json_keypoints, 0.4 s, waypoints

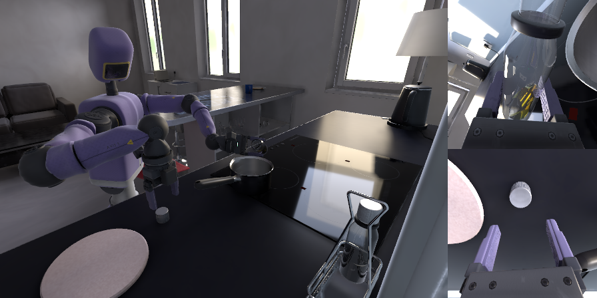R 293 -331 81, 0 1 -100, 57 82 1, 60. L 567 -42 90, 97 -23 -5, -16 -48 -86, 44. Camera 461 -798 407, -3 92 -39, 100 3 -2
{"right": {"points": [292.4, -332.1, 200.5, 270.2, -363.6, 80.1, 315.5, -298.1, 81.0]}, "left": {"points": [450.5, -14.6, 96.1, 562.3, -57.0, 62.3, 572.2, -26.4, 117.6]}}

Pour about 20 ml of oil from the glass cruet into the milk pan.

{"right": {"points": [292.0, -330.2, 200.7, 269.5, -361.9, 80.4, 315.7, -297.1, 81.0]}, "left": {"points": [448.9, -13.8, 97.3, 561.4, -53.9, 67.6, 569.9, -27.8, 114.7]}}
